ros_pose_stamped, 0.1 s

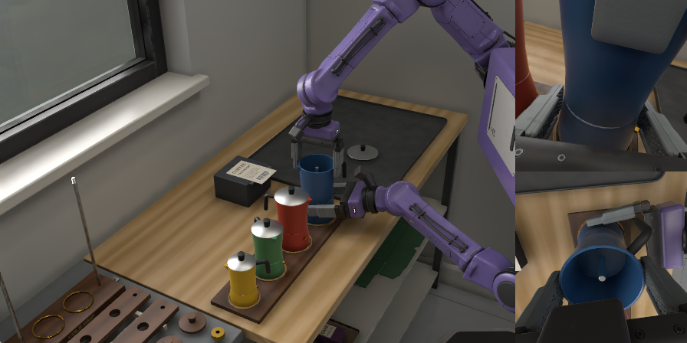R 523 -107 157, 0 0 -100, -91 42 0, 94. L 519 -105 59, 91 -34 -22, -35 -94 0, 88. Camera 592 1180 940, 5 -85 -52, -100 -3 -5
right_pose: {position: {x: 0.5230, y: -0.1072, z: 0.1565}, orientation: {x: -0.537, y: 0.844, z: 0.001, w: 0.001}}
right_gripper: {position: 0.0940}
left_pose: {position: {x: 0.5191, y: -0.1048, z: 0.0588}, orientation: {x: 0.770, y: -0.137, z: 0.613, w: 0.111}}
left_gripper: {position: 0.0879}

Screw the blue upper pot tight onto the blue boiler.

right_pose: {position: {x: 0.5225, y: -0.1064, z: 0.1714}, orientation: {x: -0.540, y: 0.842, z: -0.001, w: 0.002}}
left_pose: {position: {x: 0.5193, y: -0.1048, z: 0.0587}, orientation: {x: 0.770, y: -0.137, z: 0.613, w: 0.111}}
left_gripper: {position: 0.0780}
